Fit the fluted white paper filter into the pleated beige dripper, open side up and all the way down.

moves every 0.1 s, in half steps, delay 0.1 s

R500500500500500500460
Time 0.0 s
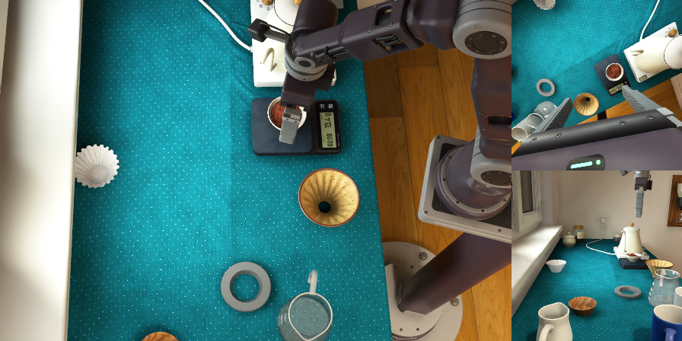C569 R536777384500600500524500597110e578670361

R494502499500502500460
R487504499498504501460
R472508498495510504500
R456512497493516508460
R439520498491522509460
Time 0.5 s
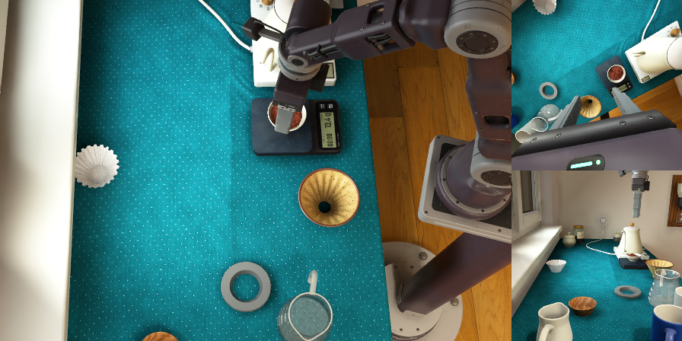C569 R532778383499600498528502596070e576671362

R422526498490528510460
R412532498488532511460
R409534497488534514473
R409538497488534514500
R409542497488534514500
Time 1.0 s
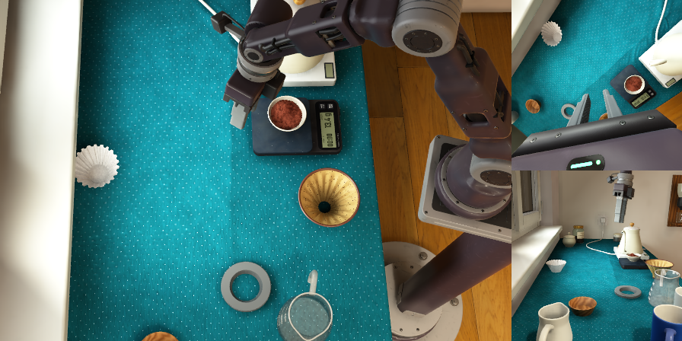C569 R510786383487599490553515584030e560681367

R412544498488534514500
R412544498486534515500
R412546498486534515500
R414548498488534514500
R418552496488534514500
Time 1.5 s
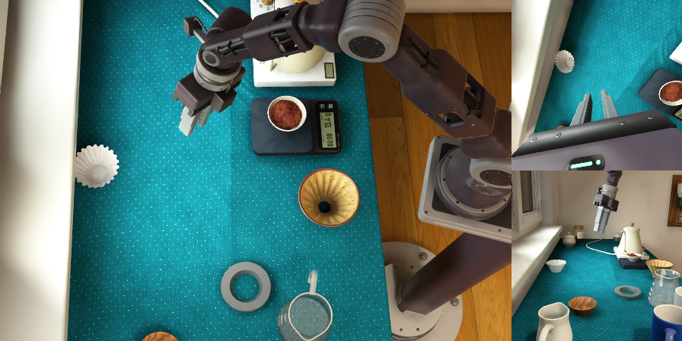C569 R490797382475596485570529565022e550691371

R418554496488534514500
R420556496488534514500
R420558496488534514500
R426560497488534514500
R435560496488532514500
